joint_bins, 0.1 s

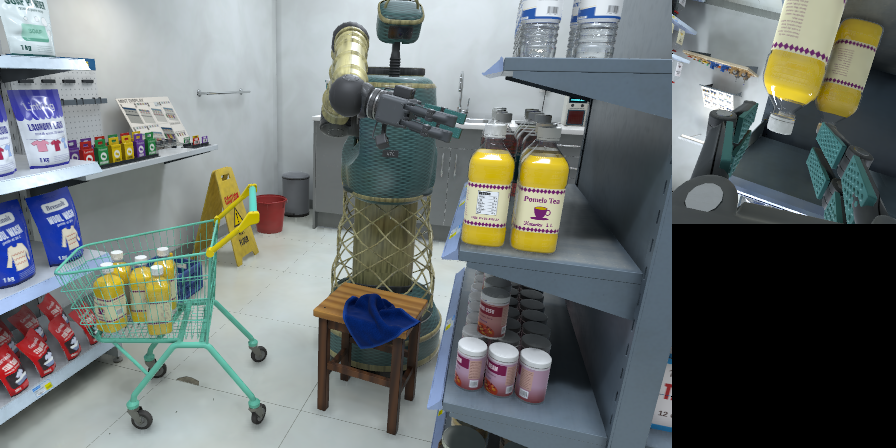R joints 124 -9 -2 55 -86 62 73, 1059 98 1110, 36 91 -21, -93 37 0, 66. Torso joints 491. Base. Camera 2030 -36 1195, -95 -9 -29, -10 99 2

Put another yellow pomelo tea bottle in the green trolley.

127 127 128 126 128 127 129 150 128 128 128 128
